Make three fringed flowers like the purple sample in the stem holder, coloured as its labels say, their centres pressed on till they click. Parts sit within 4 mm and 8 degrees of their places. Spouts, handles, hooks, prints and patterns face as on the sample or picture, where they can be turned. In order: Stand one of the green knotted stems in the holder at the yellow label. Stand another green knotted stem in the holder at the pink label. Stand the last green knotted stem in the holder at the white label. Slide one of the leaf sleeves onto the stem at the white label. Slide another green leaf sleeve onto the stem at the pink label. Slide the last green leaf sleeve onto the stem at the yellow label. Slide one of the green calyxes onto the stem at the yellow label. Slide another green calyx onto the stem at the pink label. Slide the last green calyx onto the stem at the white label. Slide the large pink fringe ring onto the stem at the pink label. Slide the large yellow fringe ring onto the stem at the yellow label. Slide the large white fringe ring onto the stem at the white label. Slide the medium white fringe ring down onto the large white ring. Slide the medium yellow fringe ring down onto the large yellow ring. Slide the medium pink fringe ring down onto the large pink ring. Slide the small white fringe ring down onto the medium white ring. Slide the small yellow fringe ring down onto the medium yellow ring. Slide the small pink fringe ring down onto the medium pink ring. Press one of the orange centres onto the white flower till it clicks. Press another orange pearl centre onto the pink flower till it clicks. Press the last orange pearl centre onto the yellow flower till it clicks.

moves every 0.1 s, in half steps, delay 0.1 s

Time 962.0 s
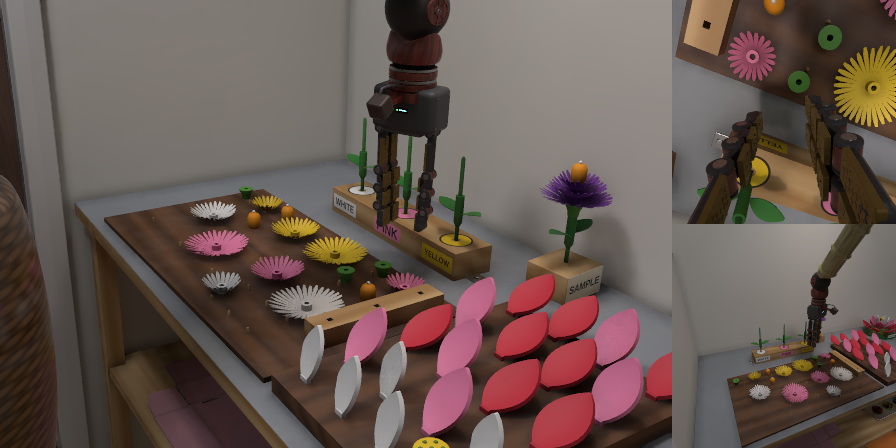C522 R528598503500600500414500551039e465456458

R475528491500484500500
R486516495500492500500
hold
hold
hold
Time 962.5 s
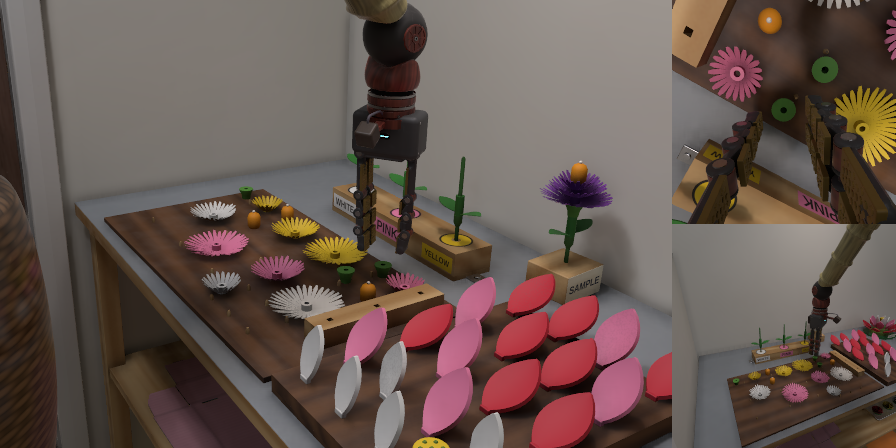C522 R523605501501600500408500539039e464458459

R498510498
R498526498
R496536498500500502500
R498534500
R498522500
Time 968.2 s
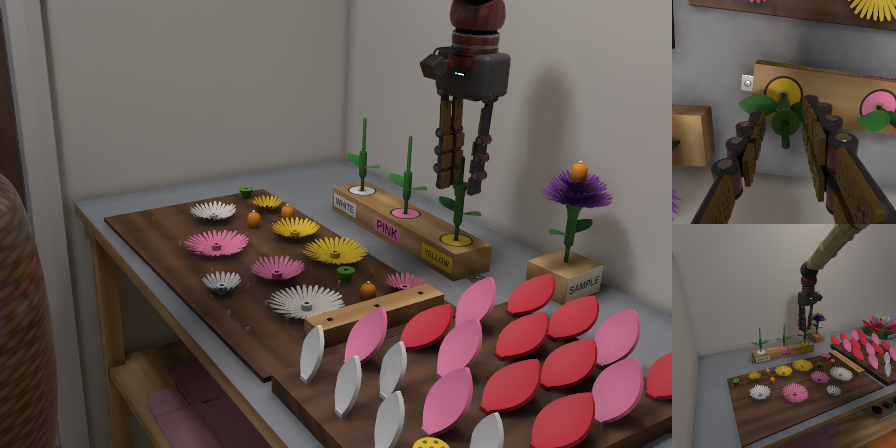C522 R551587515500600500433500574037e474467463

hold
hold
hold
R485494490
R470492481
R449496469500494500500
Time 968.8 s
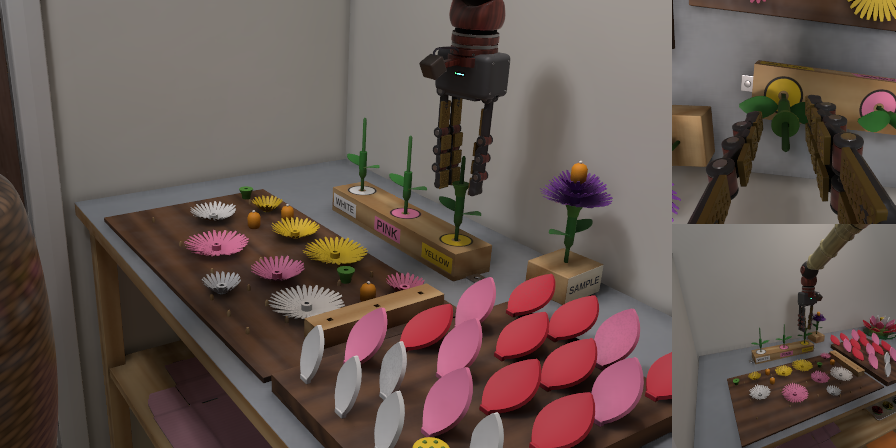C522 R550587515500600500433500574038e473466462

R433502463500486500500
R429512465500476500500
R434516471500466500500
R440520476500462500500
R444520476500460500500
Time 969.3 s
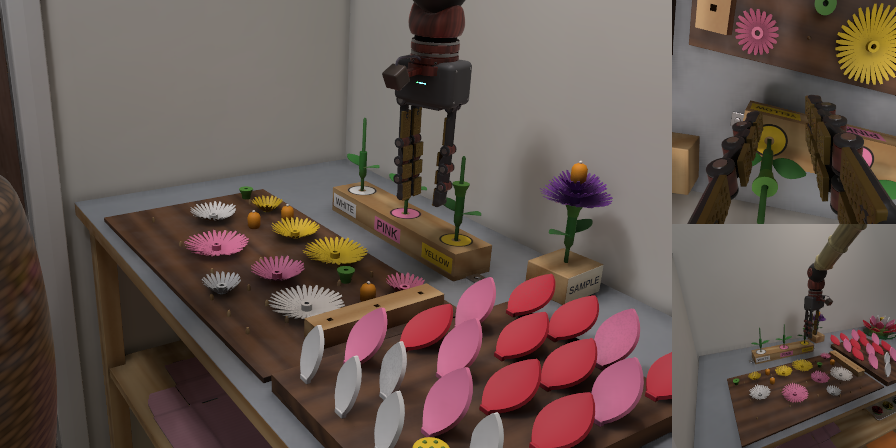C522 R535589507500600500422500563038e466456459

R446520479500462500500
R448520479500462500500
R448524479500462500500
R448526479500462500500
R446532479500462500500
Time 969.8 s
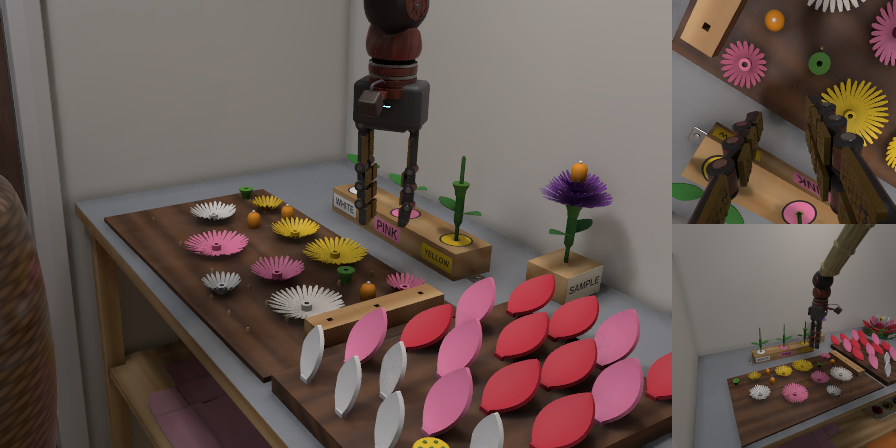C522 R522596501501600501405500532038e461451457

R448532481500464500500
R455530484500474500500
R469522487500486500500
R483512492500494500500
hold
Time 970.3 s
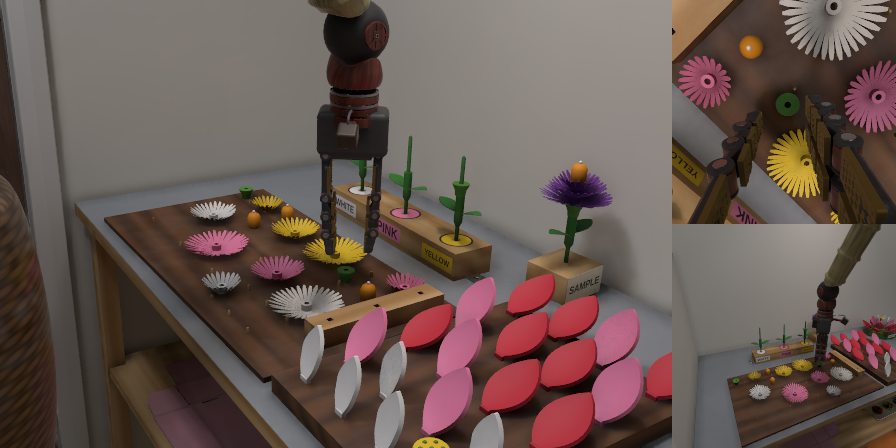C522 R510604497501600501400501506038e459451458

hold
hold
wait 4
R500512498
R500526496
R498536496498498502500
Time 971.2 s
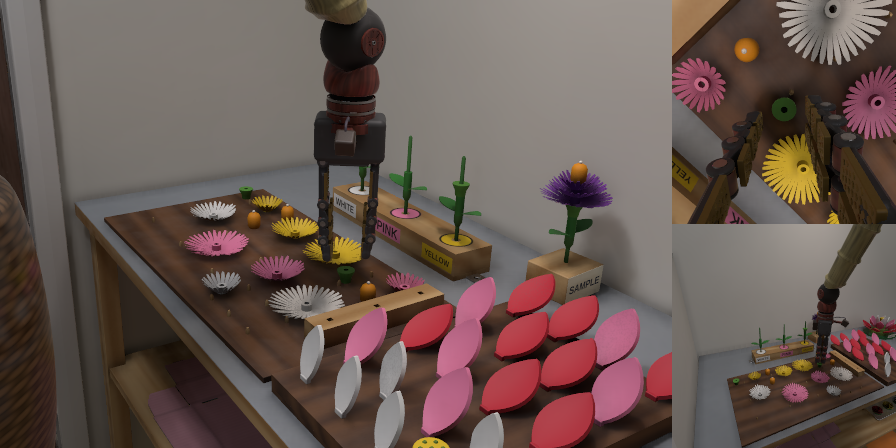C522 R510607496501600501400501506038e459452458

R500532498
R498522498500500500500
R498510498
hold
hold
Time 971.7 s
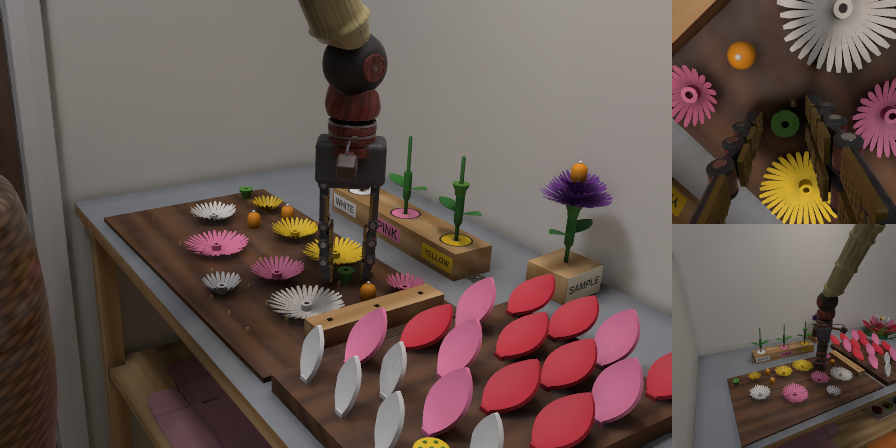C522 R510614496500600500400500505038e462458460

R498496500500500500480
hold
hold
hold
hold
hold
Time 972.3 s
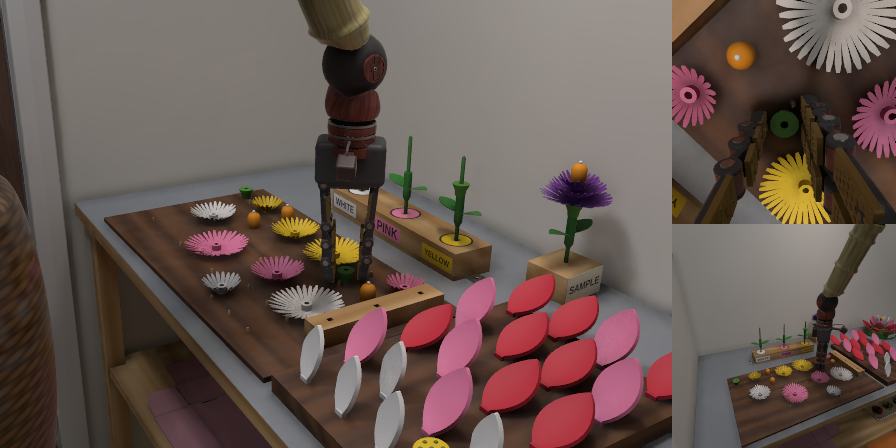C522 R510614496500600500400500505027e462458460

hold
hold
R500496500500500500495
hold
hold
hold
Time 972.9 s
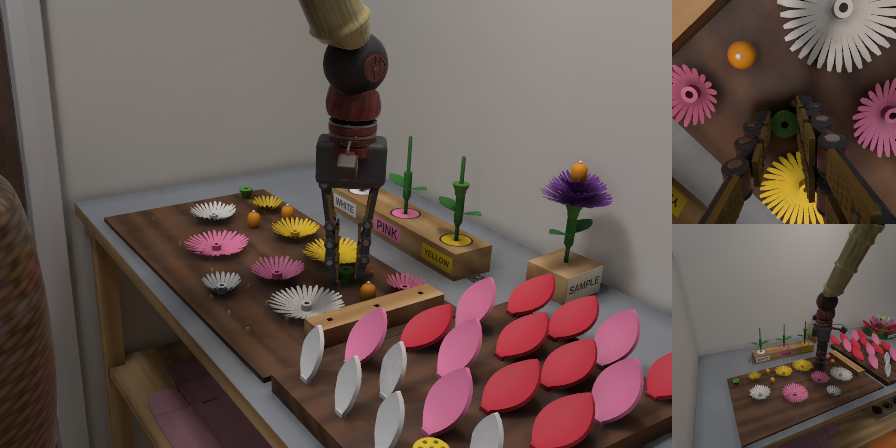C522 R510614496500600500400500505022e462458460

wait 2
R498482500
R498464502
R506436517500506498500
R513420533500514500500
R523412555500526500500
R528416563500534500500
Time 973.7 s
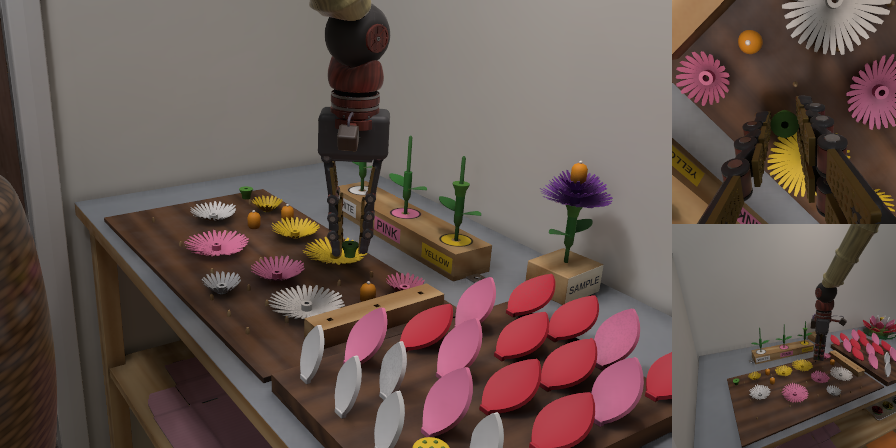C522 R511603499501600500400500510022e459452459

R531424569500538500500
R529430569500538500500
R529434569500540500500
R533432570500538500500
R533432570502536500500
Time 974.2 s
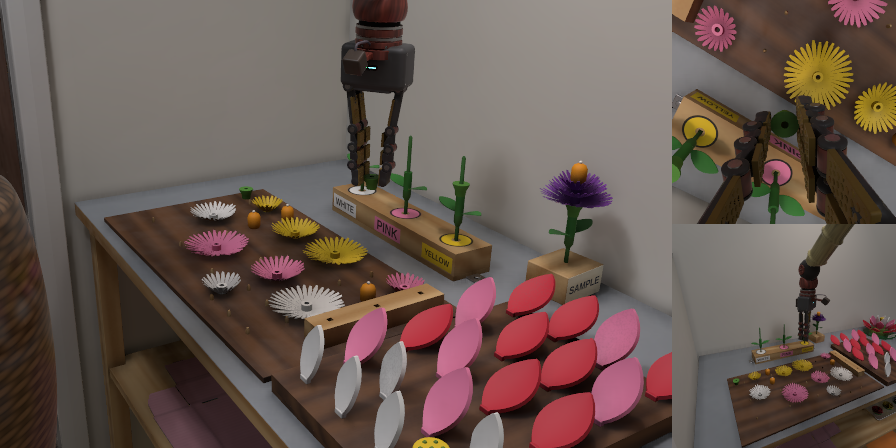C522 R519584517500600500409500542022e456449463

R534436568502532500500
R525450551502522498500
R517468532
R507482513500502500500
hold
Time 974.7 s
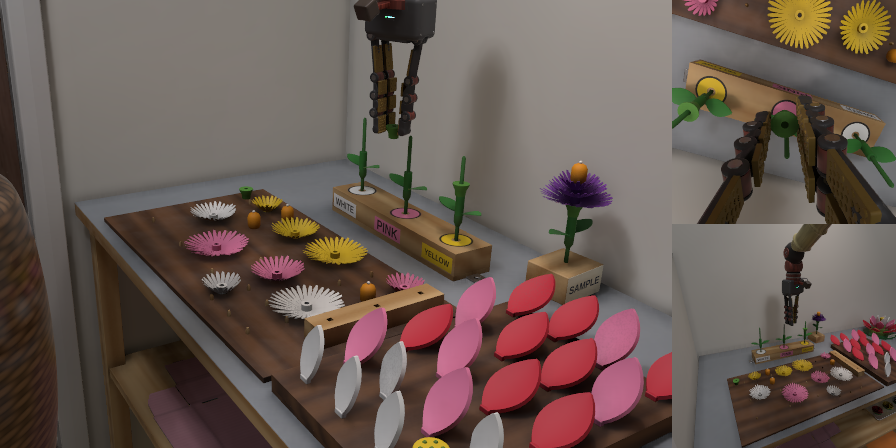C522 R527570532500600500421500561022e458452468

hold
hold
hold
R507500511
R518502522
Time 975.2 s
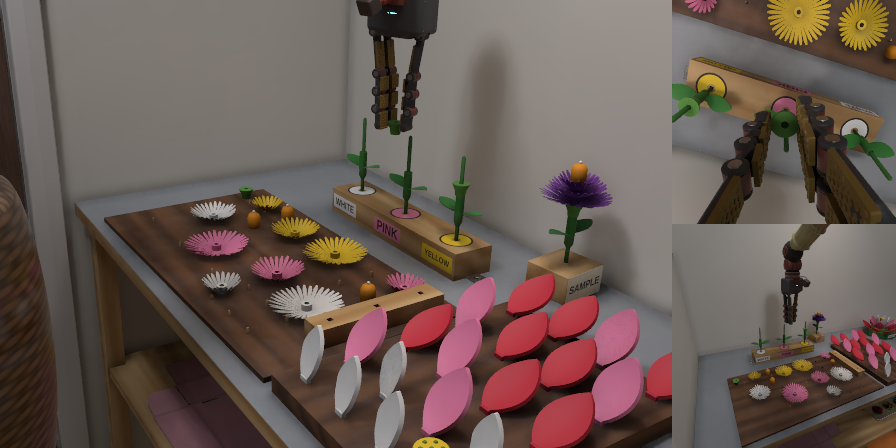C522 R527570533500600500421500561022e458452468

R525502533
R527502535
R521502528
R512502517
R505504507
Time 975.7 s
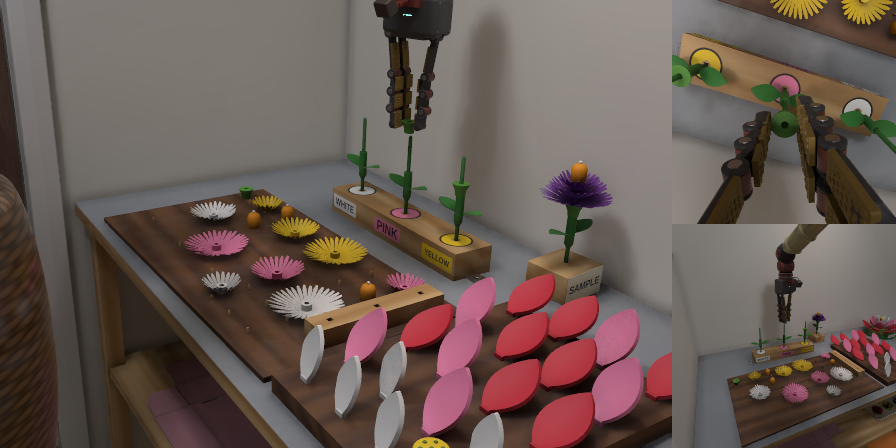C522 R534571541499600499421500561022e462461473

R500508500
R498512498
R498514498
R498522498
R498532498
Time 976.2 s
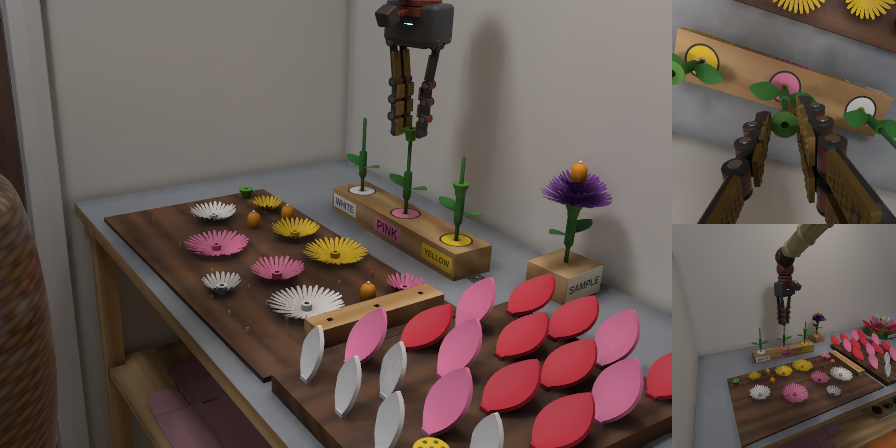C522 R534575541500600500421500561022e463464474

R498540498
R498542498
R498536498
R496526498
R496514498
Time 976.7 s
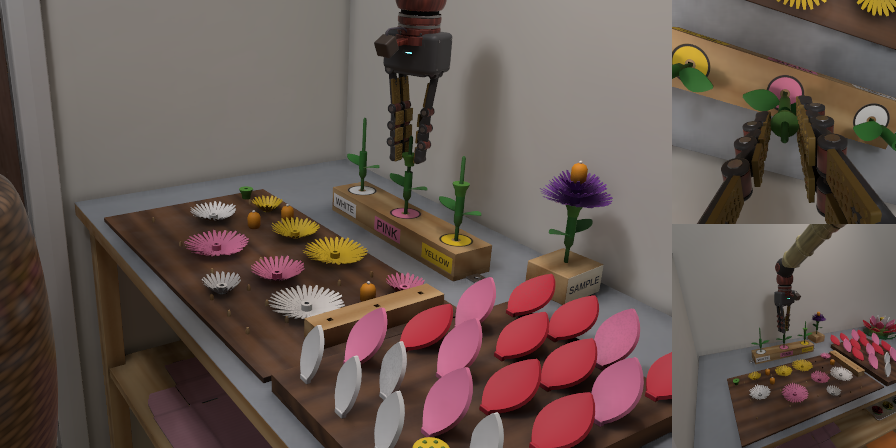C522 R534585541500600500421500561022e465469476

R496506498500500498516
R498500498
hold
hold
hold
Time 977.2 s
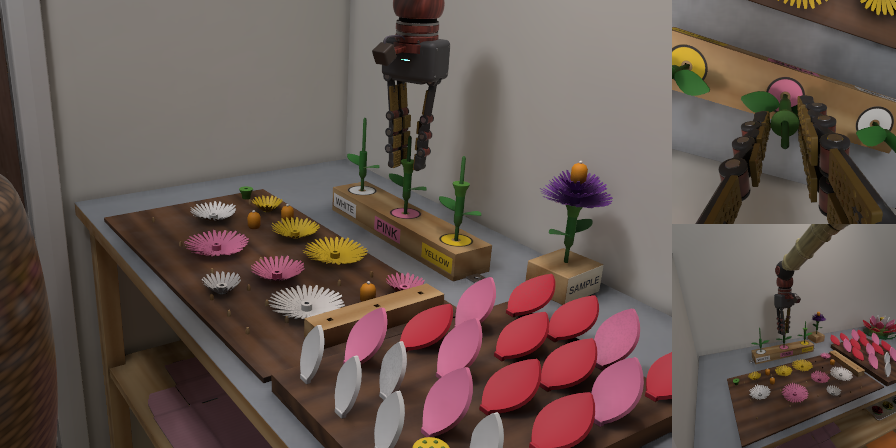C522 R534587541500600500421501561028e465470476

hold
hold
hold
hold
R487496487
R472494475
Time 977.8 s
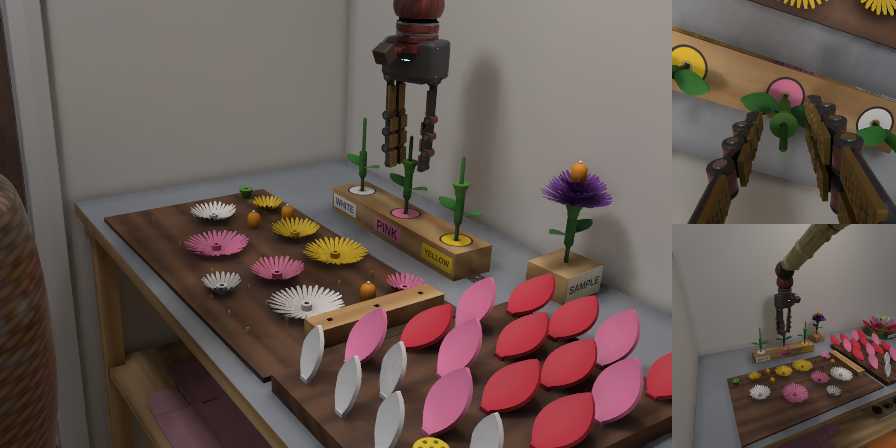C522 R534587541500600500421501561038e465470476

R443492466
R417494470500502500500
R398502492500504500500
R394510520500508502500
R397516544500510502500
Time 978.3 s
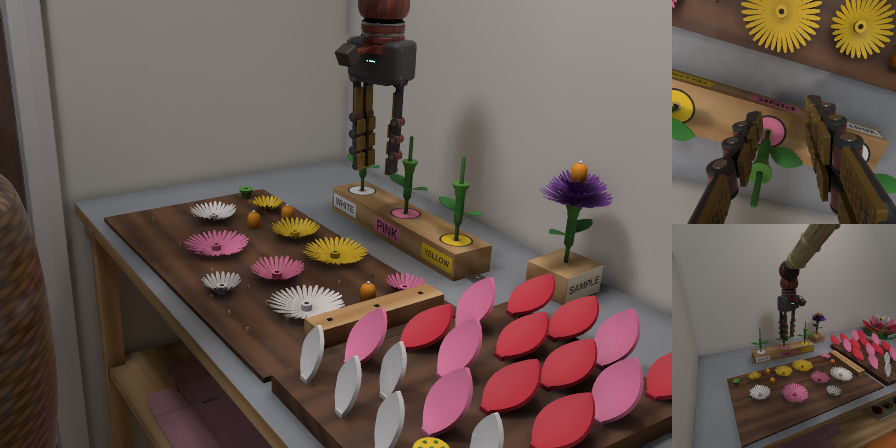C522 R518587536501600500422500562038e457458473

R402520557500510502500
R409520567500510500500
R413522570500510500500
R418522574502512500500
R422522577502512500500
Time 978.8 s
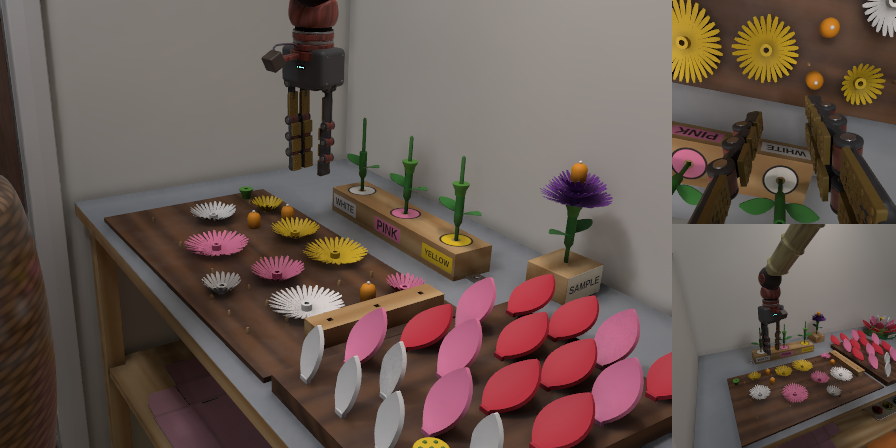C522 R494593551501600500428501569038e445459483

R422526577502510500500
R424528577502508500500
R428530573502508502500
R435528566502508502500
R451524545
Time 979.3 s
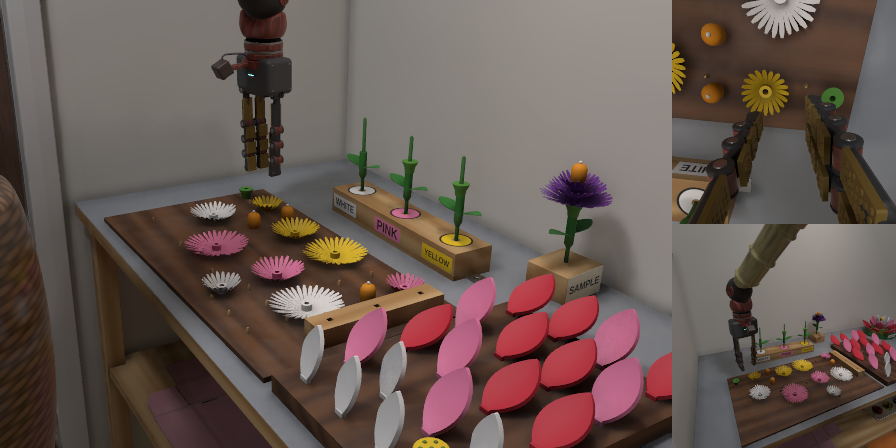C522 R473601572501600500435501576038e435469495

R467516525
R485504509
R496498500502500500500
R500496496
hold
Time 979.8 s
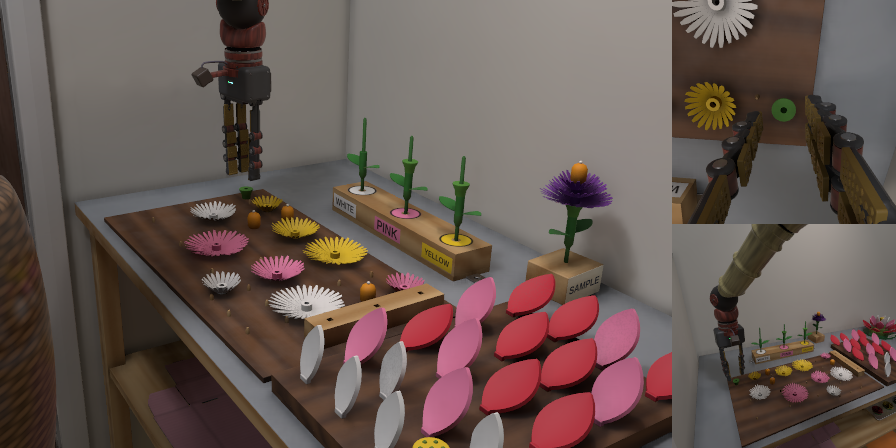C522 R466605579500600500436500577038e431474500

hold
hold
hold
R502494496
hold
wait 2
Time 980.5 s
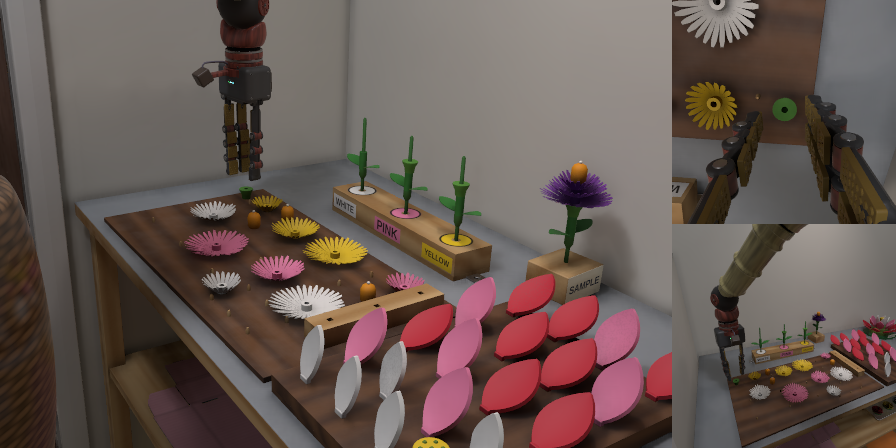C522 R466605579500600501436500577038e431474500

R498512498
R498526498
R498536496
R500532498
R500520498
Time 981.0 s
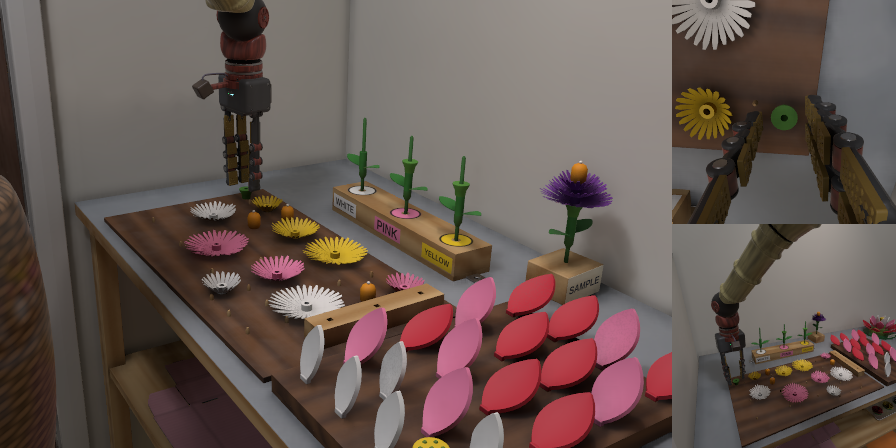C522 R466611579500600500436500577038e432477501

R500510496
hold
hold
R500496498500500500480
hold
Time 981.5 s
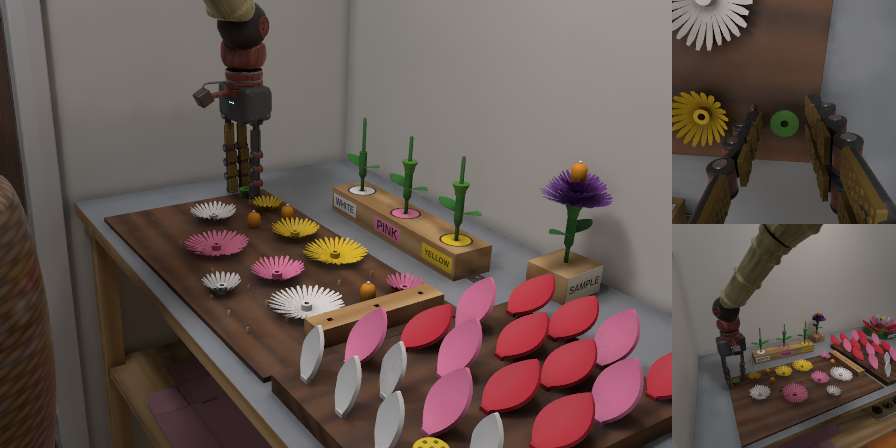C522 R466613579500600500436500577038e432480501

hold
hold
hold
hold
hold
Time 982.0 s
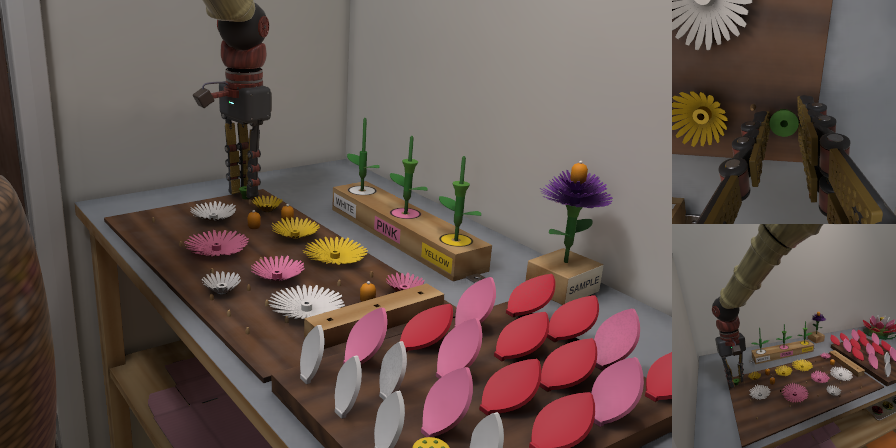C522 R466614579500600500436500577022e432480502

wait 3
R500480496
R503462494
R519436488500502500500
R538422478500504500500
R559412470500508500500
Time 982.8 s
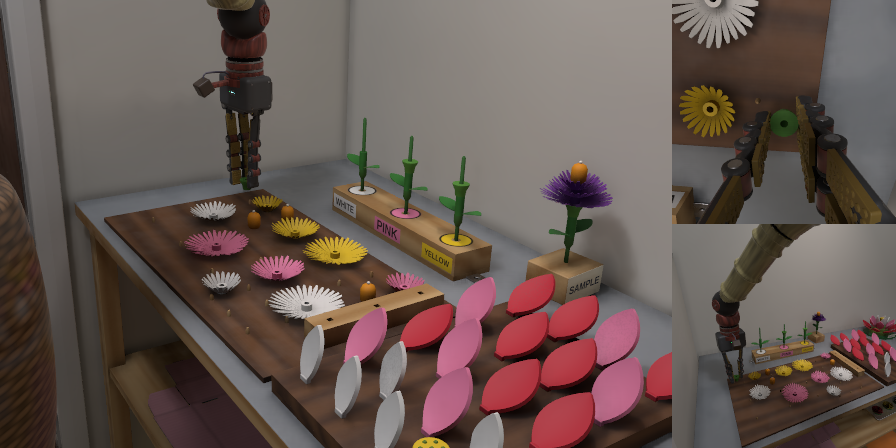C522 R467607578501600500436500577022e432475500

R570416463500510502500
R580422460500512502500
R582428460498512500500
R584430462498512500500
R584430462500510500500
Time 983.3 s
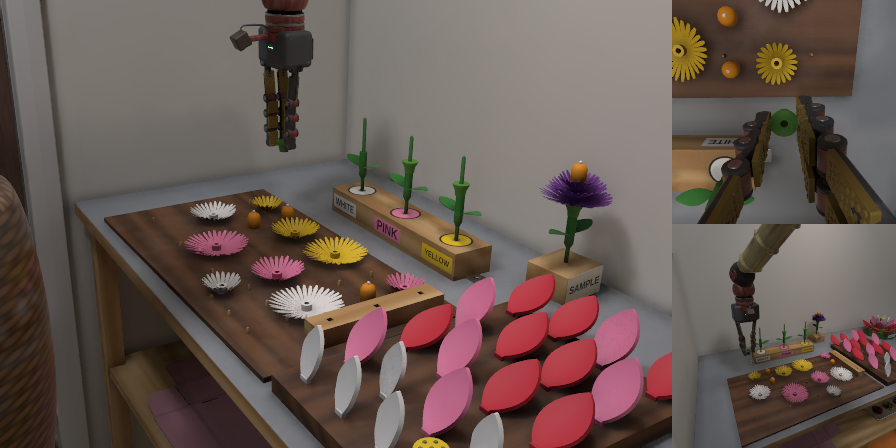C522 R485587570500600501444499583022e440463490

R584430466500510500500
R577436469500510498500
R558452482
R535468493
R514484497498500500500
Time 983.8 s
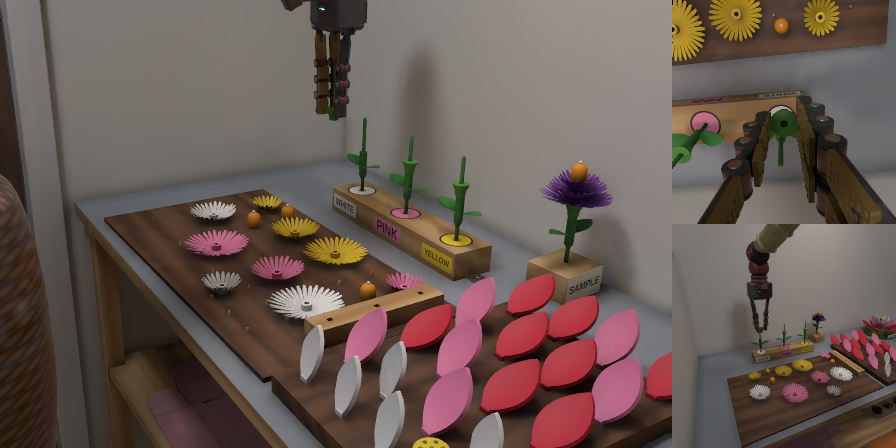C522 R505571562500600501451499587022e448459484

hold
R500496498
hold
R502496498
R512498505
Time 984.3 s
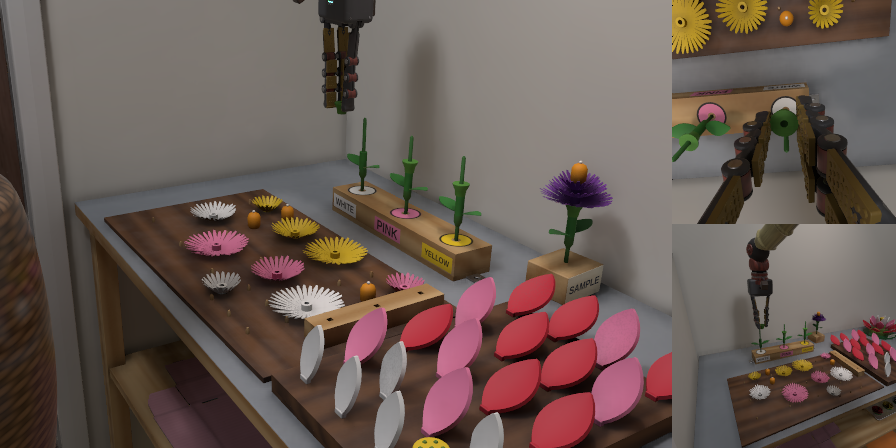C522 R507570562500600500451500587022e449460484

R525500513
R538502520
R542504522
R534502517
R521502508
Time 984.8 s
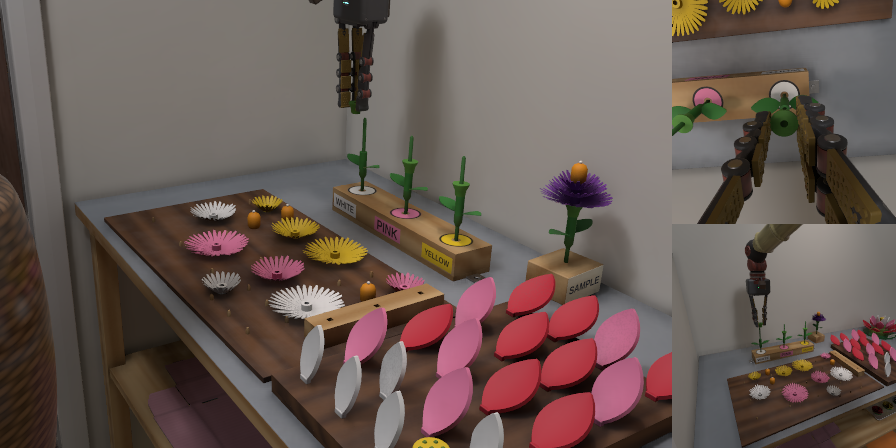C522 R514570567500600500451500587022e453468487

R508502501
R500506496
R500512498
R500516498
R500524498
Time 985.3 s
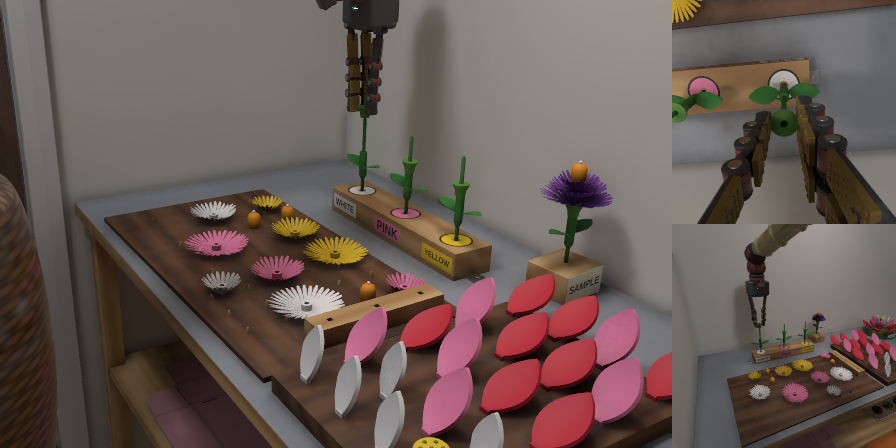C522 R517573568500600500451500587022e455473488

R500530496
R498540496
R498542496
R498536496
R498526496
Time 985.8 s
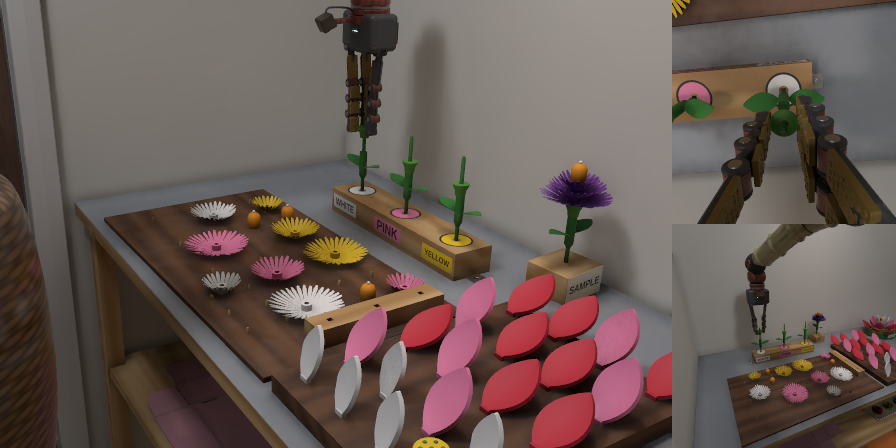C522 R517582568500600500451500587022e456478490

R498516496
R498506496502500500517
hold
R500496496
hold
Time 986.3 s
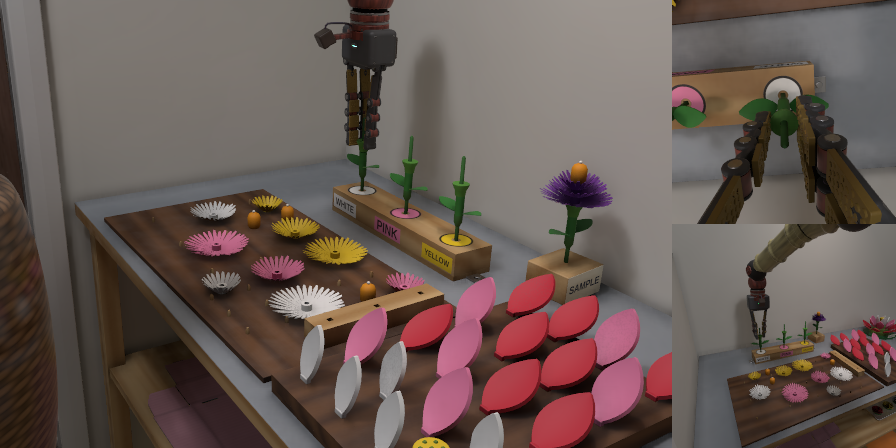C522 R517587568500600501451499587022e456479490

hold
hold
hold
hold
hold
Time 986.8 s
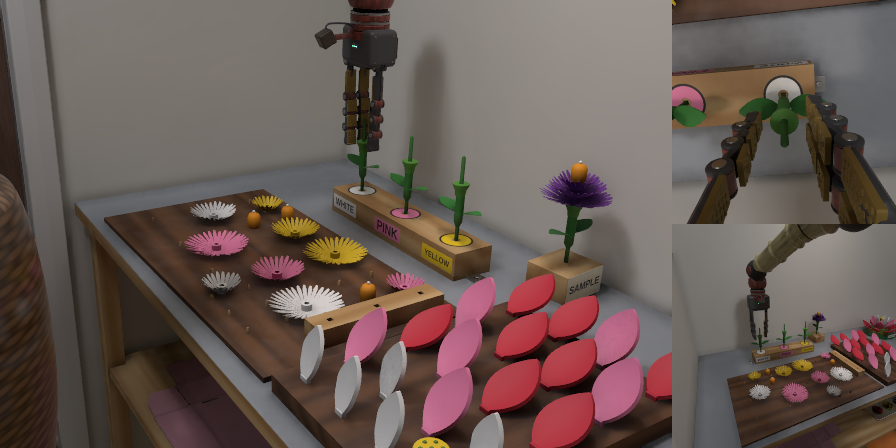C522 R517587568500600501451499587039e456480490

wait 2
R485494488500500500540
R468494479500500500540
R443492462500500500540
R423494446500500500540
R410500437500500500540
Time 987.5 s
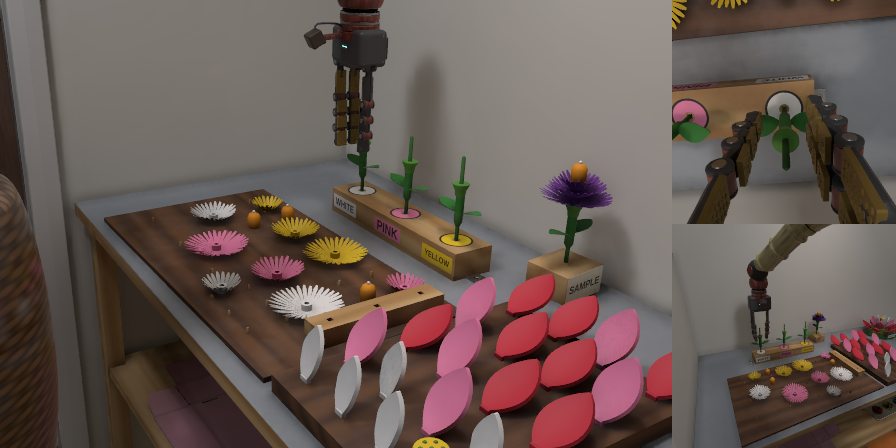C522 R511587565500600501451499587039e453472488

R408506431500500500540
R411516427498500500540
R413520425498500502540
R415526423500500502540
R419530424500500502534
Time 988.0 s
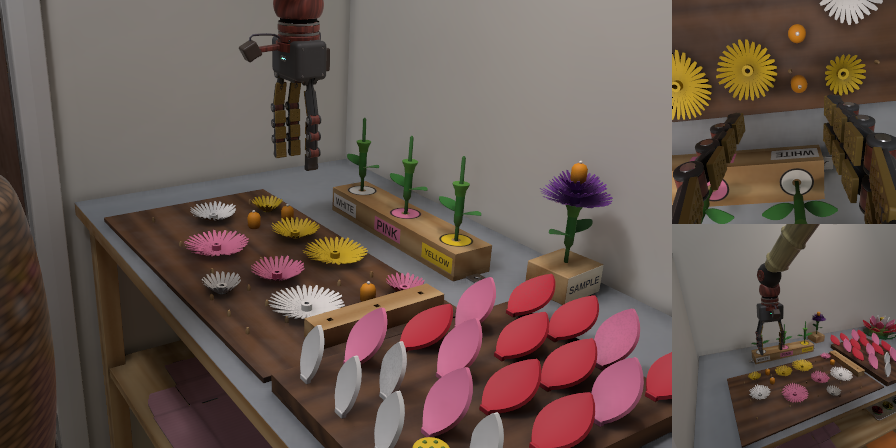C522 R488590547501600501451500587075e441453480

R421536422
R425540422
R429544427
R436544433
R451534449
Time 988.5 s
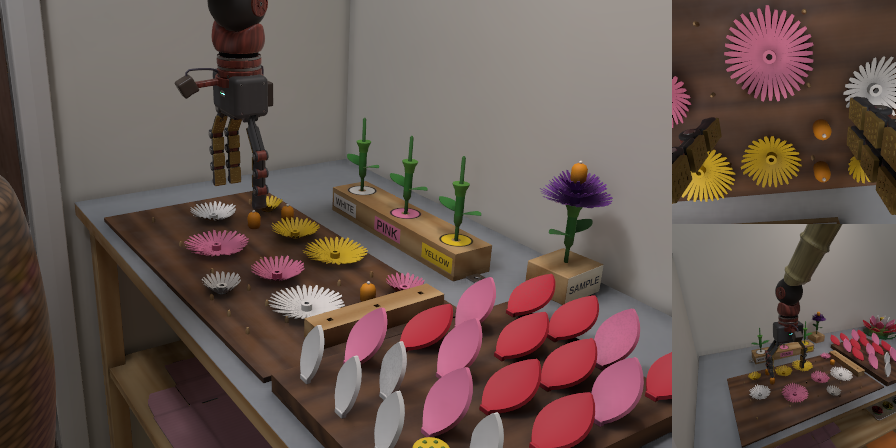C522 R468600528501600501451499587109e434447474

R469522467
R485508486
R495502493
hold
hold
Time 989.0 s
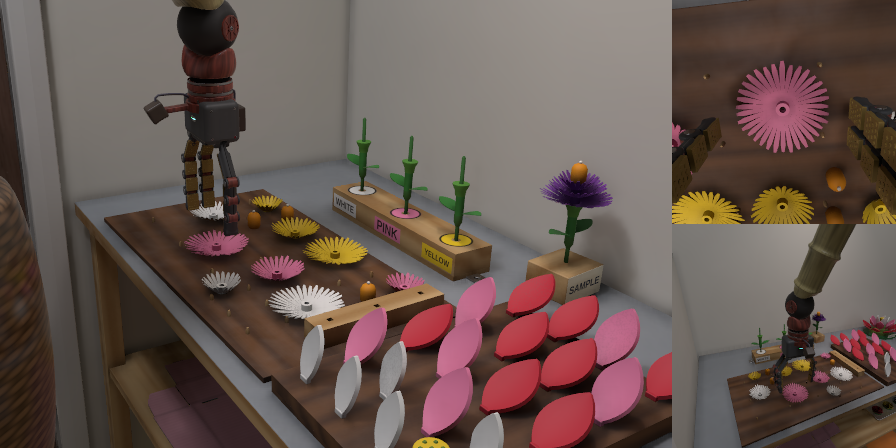C522 R460606521500600501451500587109e432447474

R502512498
R502528496
R502538496
R502536498
R500524498
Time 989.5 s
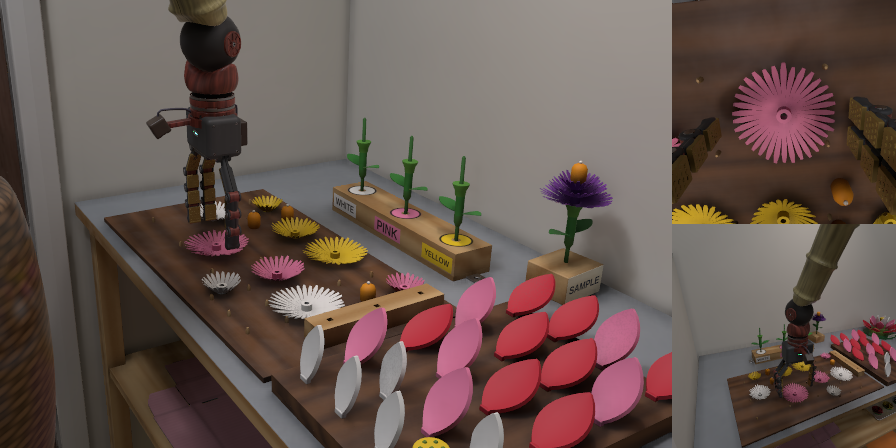C522 R461613521500600500451500587109e434451476

R498512496
hold
hold
hold
R500496498500500500478
hold
